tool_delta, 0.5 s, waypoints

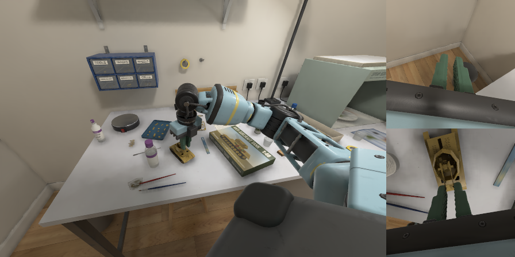R -31 368 409, -6 100 6, 77 1 64, 14. L -476 267 43, -82 42 39, 43 0 90, 11. Base. Head -45 35. Camera 448, 0 57 82, 100 0 0

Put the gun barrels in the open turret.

R500500508500500500498 L500500500 B500500500 E501500
